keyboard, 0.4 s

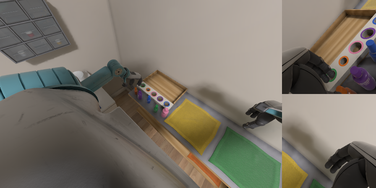R 411 347 128, 0 100 0, 72 0 70, 50, tips 15 14 124, 21 79 125, 4 79 125. L -36 511 435, 0 100 0, -82 0 -58, 31, tips 15 -24 125, 21 -69 125, 4 -70 125. Base. Camera 584, 0 82 58, 100 0 0

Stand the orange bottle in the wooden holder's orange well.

R> x1 L> a1 f8 s1 x1
